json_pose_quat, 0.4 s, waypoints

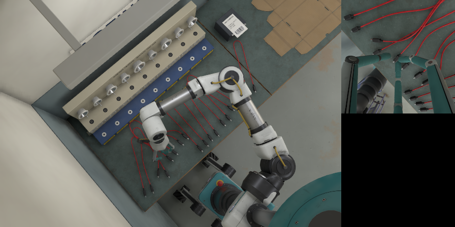R 459 40 80, -24 15 -96, 19 -96 -20, 14, tips 0 -26 199, 6 4 200, -6 4 200. Base. Camera 381 68 1525, 12 -13 -98, -76 -64 0
{"arm": {"position": [0.459, 0.040, 0.080], "rotation": [0.088, -0.984, -0.105, 0.113], "gripper": 0.014, "thumb": [0.000, -0.026, 0.199], "index": [0.006, 0.004, 0.200], "middle": [-0.006, 0.004, 0.200]}, "base": [0.000, 0.000, 0.000]}

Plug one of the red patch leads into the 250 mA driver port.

{"arm": {"position": [0.421, 0.029, 0.036], "rotation": [-0.021, -0.960, -0.095, 0.262], "gripper": 0.013}}
